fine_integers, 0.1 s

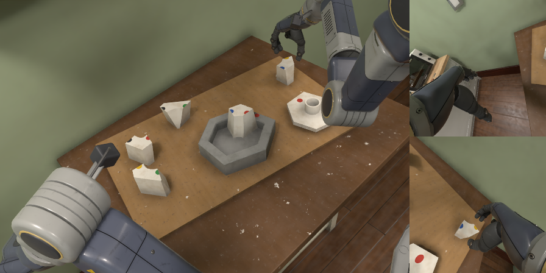R 345 -609 110, -1 0 -100, 89 -46 0, 56, tips 15 11 124, 24 83 125, 6 83 125, -10 40 66, -22 39 59. L 523 173 265, 0 0 -100, -100 0 0, 96, tips 15 12 123, 21 -106 124, 4 -106 125, -13 -107 122, -28 -104 102. Base. Camera 184 305 755, 33 -61 -72, -93 -33 -14
34540,-60892,11012,-26783,-16389,91,5636,1518,1139,12424,2409,8291,12540,629,8258,12533,-994,3999,6604,-2162,3917,5919,52285,17335,26536,22210,-22207,-36,9600,1502,1198,12309,2112,-10566,12424,401,-10619,12530,-1256,-10691,12154,-2817,-10436,10223,0,0,0

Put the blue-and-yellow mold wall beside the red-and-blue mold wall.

34665,-60855,9237,-26754,-16456,47,4908,1518,1589,12424,2409,7841,12540,629,7808,12533,-998,4006,6589,-2144,3917,5921,52287,17345,26537,22210,-22208,-14,9600,1501,1198,12309,2113,-10566,12424,401,-10619,12530,-1257,-10691,12154,-2817,-10436,10223,-16,13,3
